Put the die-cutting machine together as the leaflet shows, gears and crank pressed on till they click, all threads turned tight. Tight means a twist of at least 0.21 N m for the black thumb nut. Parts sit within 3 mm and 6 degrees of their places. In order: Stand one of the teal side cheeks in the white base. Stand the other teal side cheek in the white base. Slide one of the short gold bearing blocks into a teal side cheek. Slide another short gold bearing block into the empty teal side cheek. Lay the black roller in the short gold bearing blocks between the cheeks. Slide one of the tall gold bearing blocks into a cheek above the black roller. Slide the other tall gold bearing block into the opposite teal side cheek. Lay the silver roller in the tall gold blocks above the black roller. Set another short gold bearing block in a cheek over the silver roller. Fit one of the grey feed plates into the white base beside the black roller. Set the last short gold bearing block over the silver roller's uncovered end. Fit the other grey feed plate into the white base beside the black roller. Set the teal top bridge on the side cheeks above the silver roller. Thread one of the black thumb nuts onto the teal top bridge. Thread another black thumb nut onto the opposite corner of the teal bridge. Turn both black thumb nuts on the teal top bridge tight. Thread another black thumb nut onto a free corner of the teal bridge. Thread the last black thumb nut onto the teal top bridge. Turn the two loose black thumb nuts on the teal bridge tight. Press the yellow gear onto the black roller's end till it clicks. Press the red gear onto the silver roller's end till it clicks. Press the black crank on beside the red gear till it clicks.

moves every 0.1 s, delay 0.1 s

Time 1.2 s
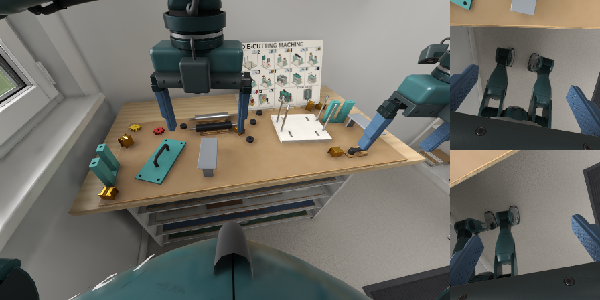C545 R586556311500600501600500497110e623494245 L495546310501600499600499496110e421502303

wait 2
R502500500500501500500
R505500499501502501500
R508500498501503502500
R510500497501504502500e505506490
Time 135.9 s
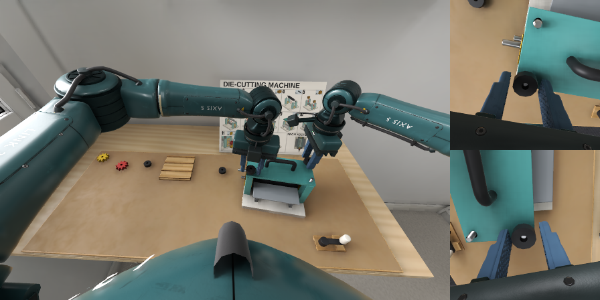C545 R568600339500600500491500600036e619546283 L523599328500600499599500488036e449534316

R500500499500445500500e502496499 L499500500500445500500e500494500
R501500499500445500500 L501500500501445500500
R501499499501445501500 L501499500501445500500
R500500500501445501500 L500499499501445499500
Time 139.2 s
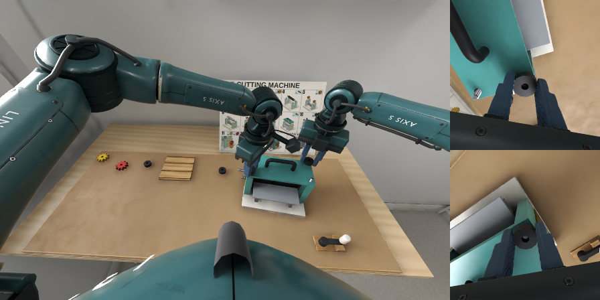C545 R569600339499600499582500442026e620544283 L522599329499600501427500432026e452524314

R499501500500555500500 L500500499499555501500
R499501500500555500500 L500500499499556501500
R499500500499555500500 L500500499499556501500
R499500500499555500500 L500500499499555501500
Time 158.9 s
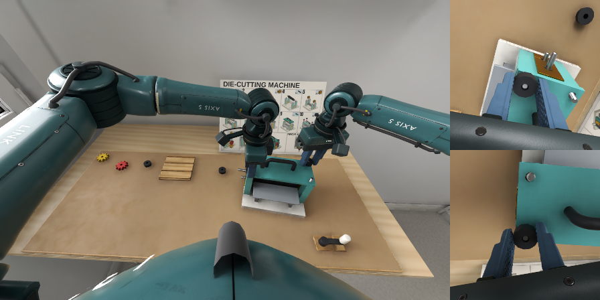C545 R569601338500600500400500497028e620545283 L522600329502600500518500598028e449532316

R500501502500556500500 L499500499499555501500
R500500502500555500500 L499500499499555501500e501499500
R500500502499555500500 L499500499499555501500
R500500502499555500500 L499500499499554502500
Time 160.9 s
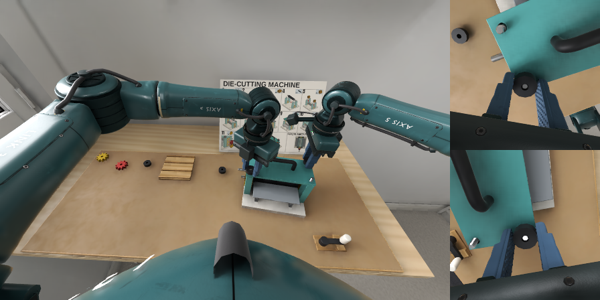C545 R568600339500600499514500599028e619546283 L523599329501600499567499426028e449535316

L500500500
hold
hold
L500500500500514501500
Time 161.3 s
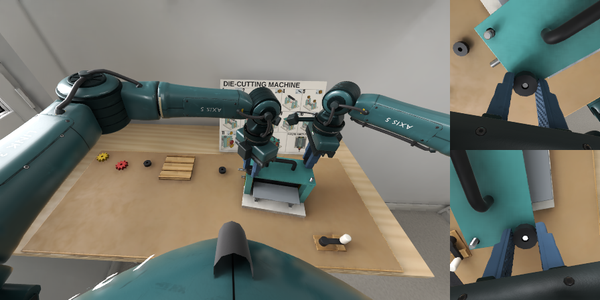C545 R568600339500600499514500599028e619546283 L522599329500600499554499416028e449535316

L500500500500526501500
L501500500500520500500
hold
hold
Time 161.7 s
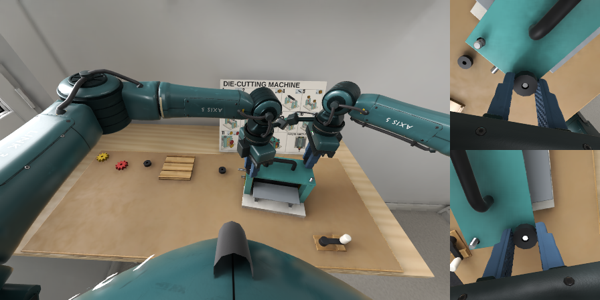C545 R568600339500600499514500599028e619546283 L522599329499600500532500405027e450535316

L501500500500478500510
L500500500500456500500
L500500501500448500500
L500501501501449500500
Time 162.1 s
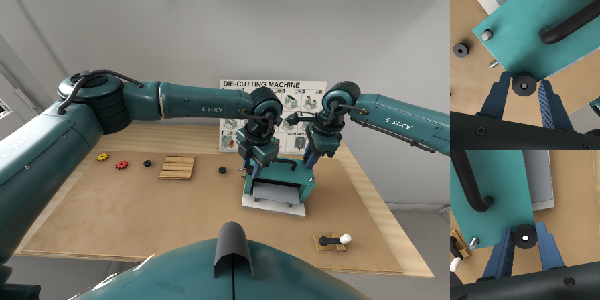C545 R568600339500600499514500599028e619546284 L523599329499600499561500420036e450535316

L500501500501448500500
L500500500501448499500e498496500
L499500501500448499500
L499500500500449500500
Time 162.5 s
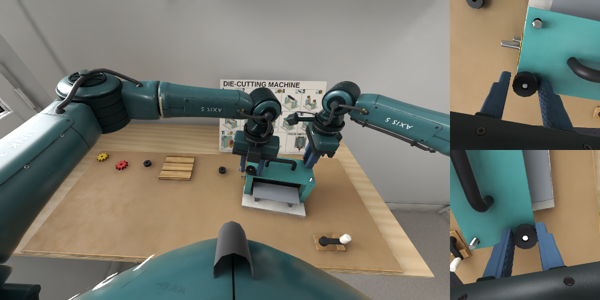C545 R568600339500600499514500599028e619546283 L523600329500600499599500487036e449535316

L500500500500448500500
L501500500501449500500
L500500500501448500500e501495500
L500500500501449500500
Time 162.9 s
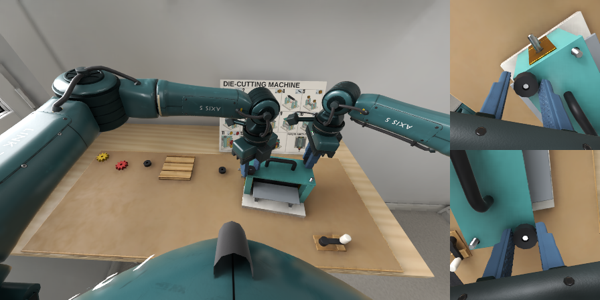C545 R568600339500600499514500599028e619546283 L522600329501600499580500561036e449534316

L500500500500449500500
L500500500500448500500
L500500500501448500500e499493499
L500500500501448500500
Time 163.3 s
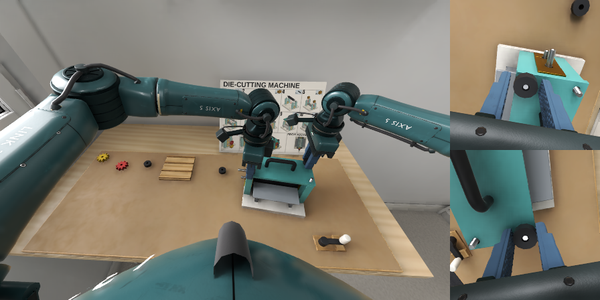C545 R568601339500600499514500599028e619546283 L522600329501600499514501599036e449533316

L500500500500449500500
L501500500500449499500
L501500500501449500500
L500500500501448500500
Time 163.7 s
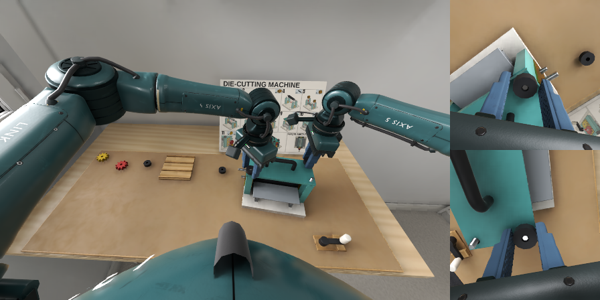C545 R568600339500600499514500599028e619546283 L522599328501600500439501580036e450530316

L500500500501448500500e502493499
L500500500500452500500
L501500501500471500500
L501500501500490500500
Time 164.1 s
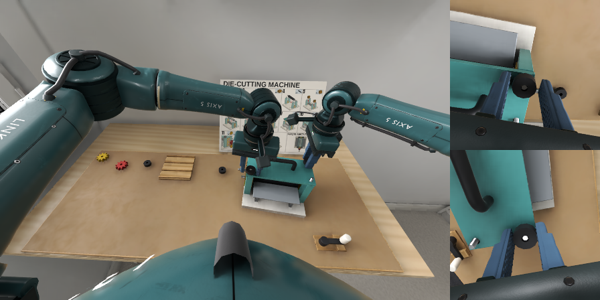C545 R568600339500600499514500599028e619546283 L522599328500600501401500515036e450528315

L500500500
hold
L500500500500503500464
L500500500500519500500
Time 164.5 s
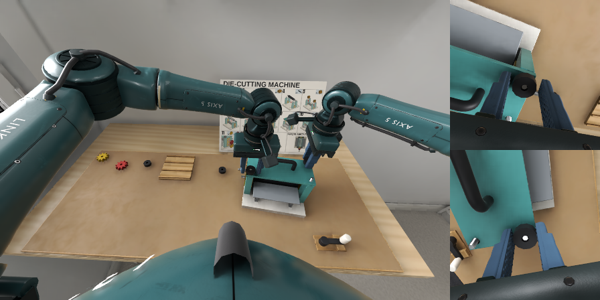C545 R568600339500600499514500599028e619546283 L522599328500600500400500506036e451528315

L500501500500536500500
L500501500499543500500
L500501500499544501500
L500501501500544500500
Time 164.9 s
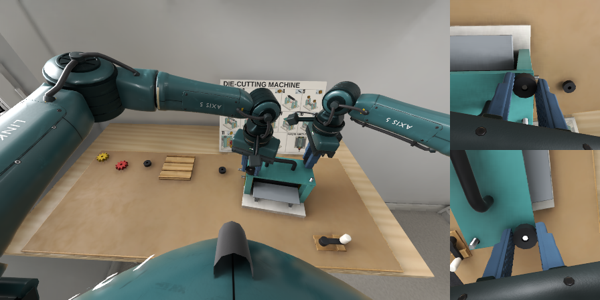C545 R568600339500600499514500599028e619546283 L522599328500600500413500549027e450529315

L500501501500542500500
L500501500500527500500
L500501500500511500500
hold
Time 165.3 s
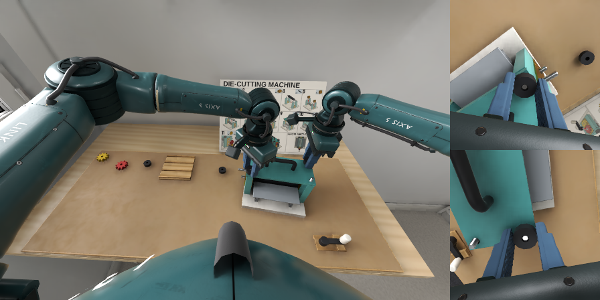C545 R568600339500600499514500599028e619546283 L522599329501600500449500586027e449530316

hold
R501500501500500500513 L501501500500503501514
hold
hold
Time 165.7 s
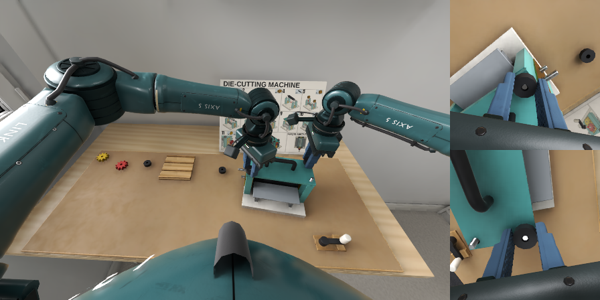C545 R568600339500600499514500599028e619546283 L522599329501600500451500587029e449530316

hold
hold
hold
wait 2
R499499500 L499498500500499500500
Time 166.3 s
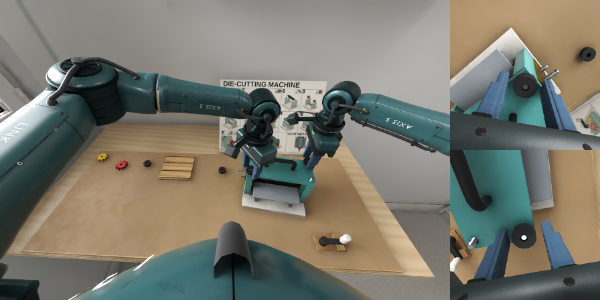C545 R568600339500600499514500599041e619546283 L522600328500600500452500588041e450530315

R499490500 L495488502500496500500
R499480500 L488479504500492500500
R497474500 L473478509500481500500
R495475500 L459484513500469500500
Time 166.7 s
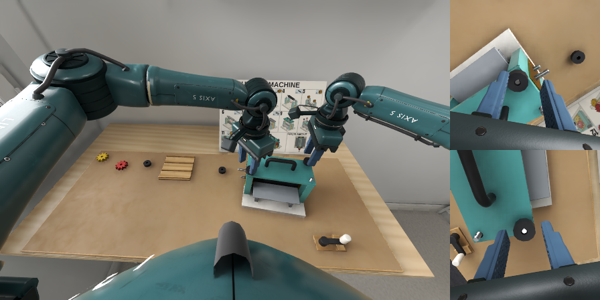C545 R568594339500600500514500599041e619544284 L518594330500600501444500583041e447528315

R495484500 L452491516500464500500
L451496517499464500500e459492492
R500500500 L451498517500464500500e461493490
L451500516500464500500e464496489
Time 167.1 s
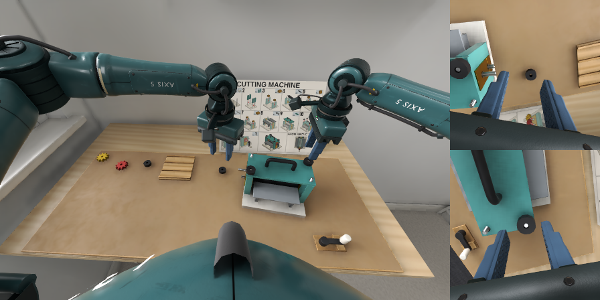C545 R567589339500600500514500599041e618542285 L498590337501600500409500542041e430524313

L451500517500464500500
L451500517500464500500
L450500517500464501500
L451502516500465501500
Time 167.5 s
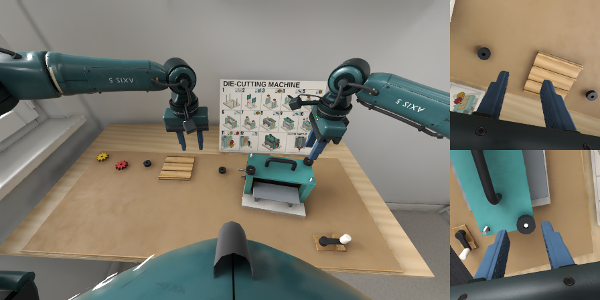C545 R567589339500600499514500599041e618542285 L476590345501600500401501488041e414522307

L452506516500465500500
L454511515500465500500
L456518515500464501500
L457524514500464501500e487508492
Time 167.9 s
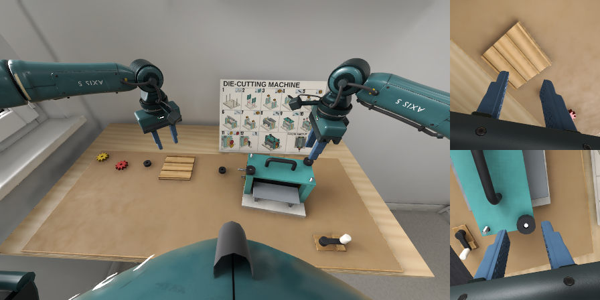C545 R567589339500600499514500599041e618542285 L455593352501600500422501438041e402524302

L460531513501464501500
L464533512501465500500
L465535511500465500500
L466535511500466501500
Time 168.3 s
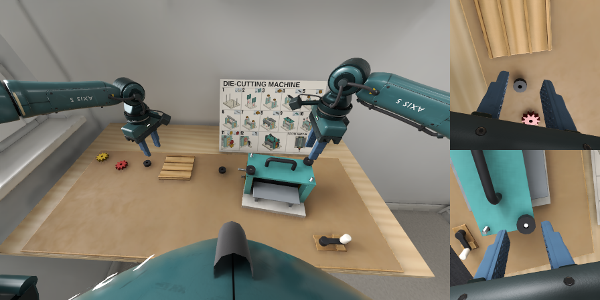C545 R567589339500600499514500599041e618542285 L438607358501600500466500406041e397530299

L469532510501469501500
L474527508501473500500
L485516505501484500500
L496504502
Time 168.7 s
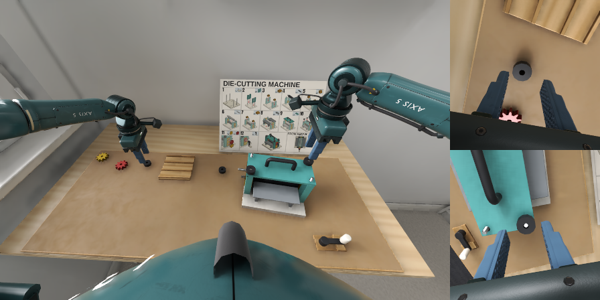C545 R567589339500600499514500599041e618542285 L425620362500600500510500401041e396537298

hold
hold
hold
hold
L501511501500501500500
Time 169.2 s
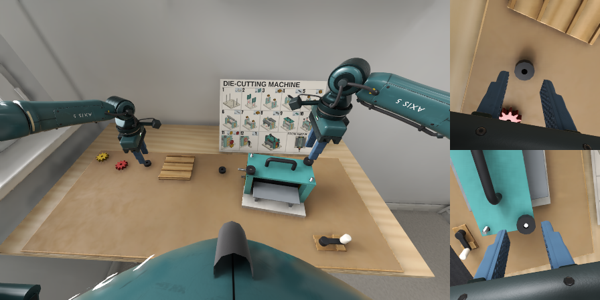C545 R567589339500600499514501599041e618542285 L425620362500600500511500401041e396537298

L501522501499502500500
L501523500
L501517500500501500500
L500509500
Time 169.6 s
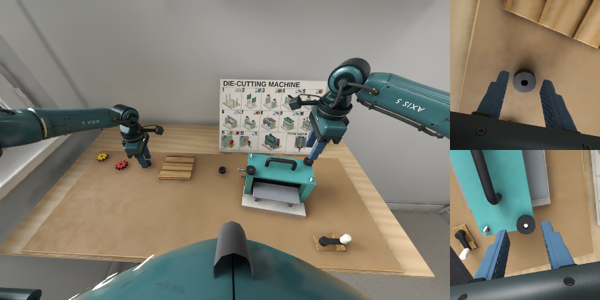C545 R567589339500600499514501599041e618542285 L426628362500600499509499400041e398541300

L500503500
hold
hold
L500500500500500500460
hold
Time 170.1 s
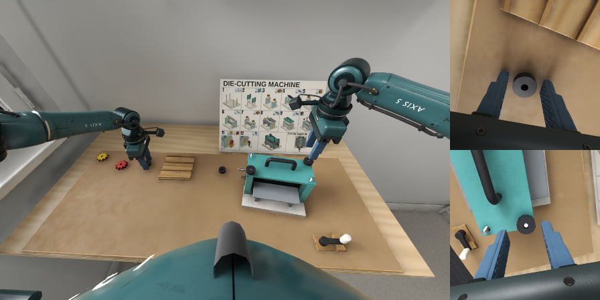C545 R567589339500600499514501599041e618542285 L426630363500600500509500400041e399542300

hold
hold
hold
hold
R491500502500483500500
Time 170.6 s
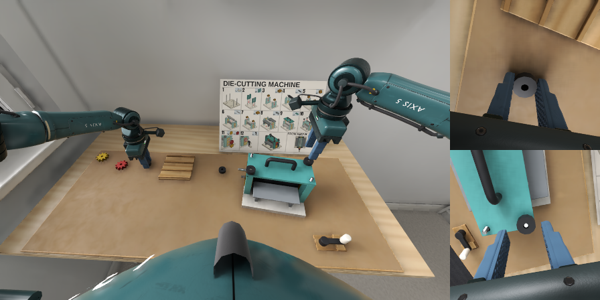C545 R567589339500600499514501599041e618542285 L426630363500600500509500400027e399542300

R482500504500466500500
R479500505500461500500
R479500505500460500500e487496513
R479500505500460500500
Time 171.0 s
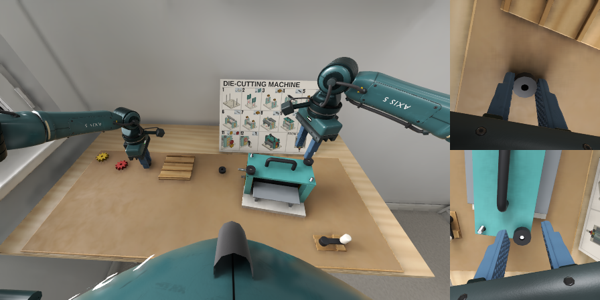C545 R560589340500600499474501596041e615542289 L426630363500600500509500400027e399542300

R479500505500460501500
R479501505500460501500
R479502505501459500500
R479503505501459500500
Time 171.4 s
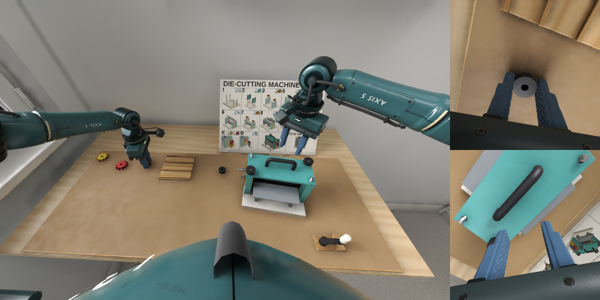C545 R551589343500600499423501564041e608541295 L426630363500600500509500400027e399543300

R478503505500459501500
R479504505500460501500
R479504504500460500500
R479504504500459500500
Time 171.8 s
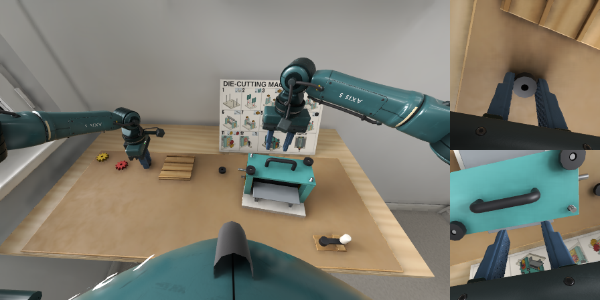C545 R541590345500600499400500506041e601542300 L426630363500600500509500400027e399543300

R479504505501459501500
R480505505501460501500
R480506505500459500500
R479506505500459500500
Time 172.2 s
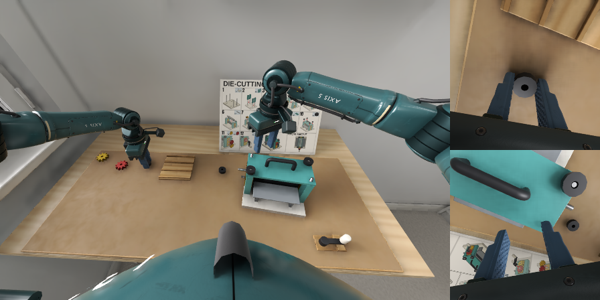C545 R532592347500600500415500447041e594543304 L426630363500600500509500400027e399543300

R479505505500460500500
R480505504500460500500
R480506504500460501500
R480507505500459501500
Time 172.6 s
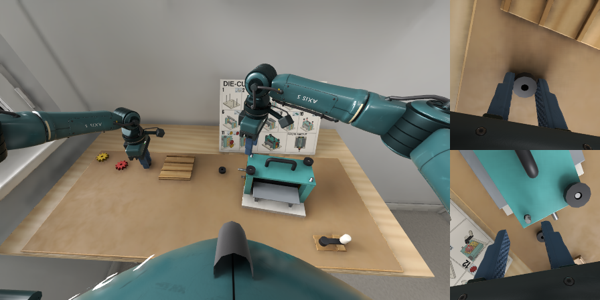C545 R523595349501600499462500408041e585543307 L426630363500600500509500400027e399543300

R480508505501460500500
R480509504501460500500
R482510504500460501500
R483512504500459501500
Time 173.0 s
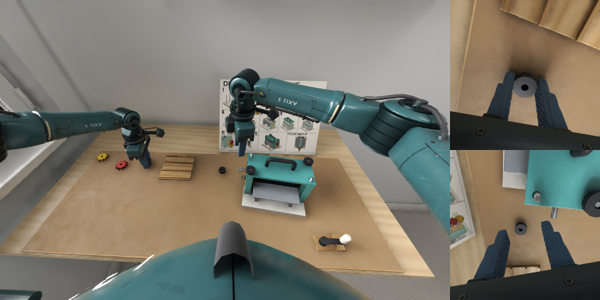C545 R514598351501600500523500403041e577544309 L426630363500600500509500400027e399543300

R484515504500459500500
R486516503500460500500
R488517503500460501500
R490519502501459501500
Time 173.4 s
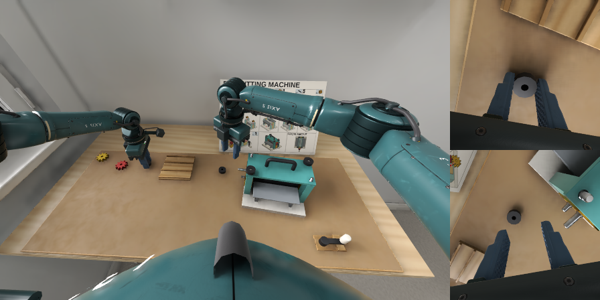C545 R507605353500600499575499434041e569546311 L426630363500600500509500400027e399543300

R492520502501459500500
R493520502500459500500
R494520502500460500500
R494521501500460500500
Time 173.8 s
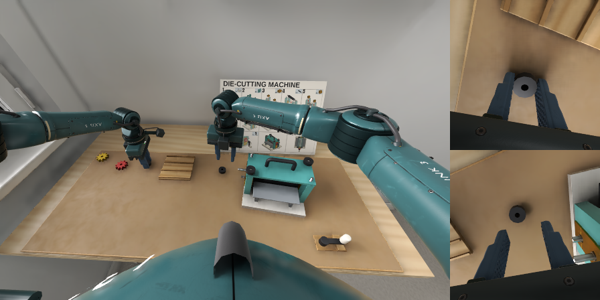C545 R503613354500600500600500491041e564550311 L426630363500600500509500400027e399543300

R494520501501462501500
R496511500501477501500
R499503500500492500500
R500500501
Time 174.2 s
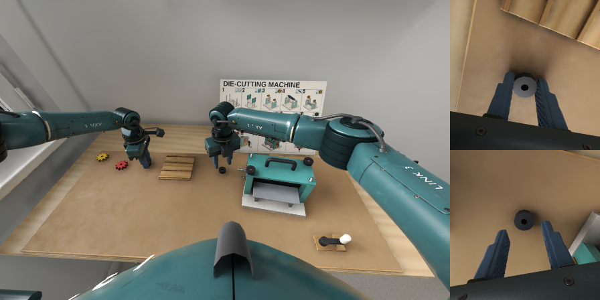C545 R501621354500600500592500540041e561553310 L426630363500600500509500400027e399543300

hold
hold
R500511500
R499521501
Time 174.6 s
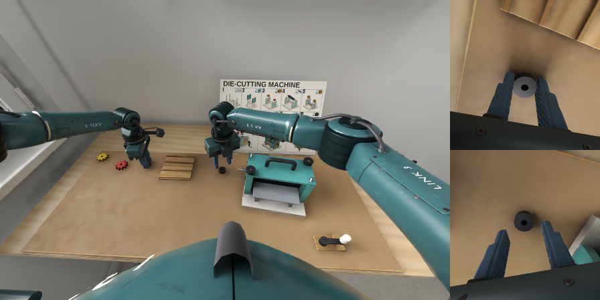C545 R501621354500600500591500541041e561553310 L426630363500600500509500400027e399543300

R499522501
R499517500
R500510500
hold
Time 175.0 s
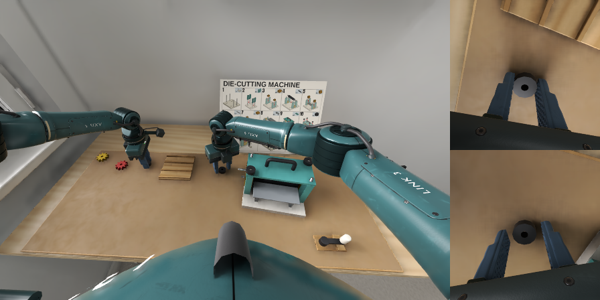C545 R501630354500600500591500541041e558558309 L426630363500600500509500400027e399543300

hold
hold
R500499500500500500460
hold
R500500500
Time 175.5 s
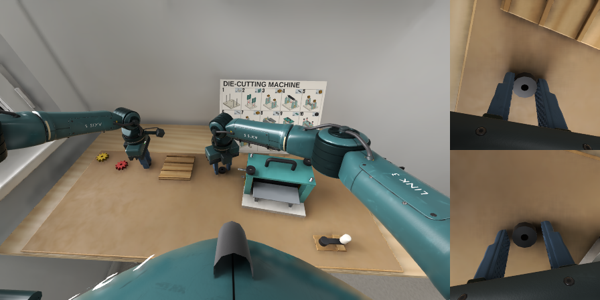C545 R501630354500600500591500541036e558558309 L426630363500600500509500400027e399543300

hold
hold
hold
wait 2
R503487498 L506489499
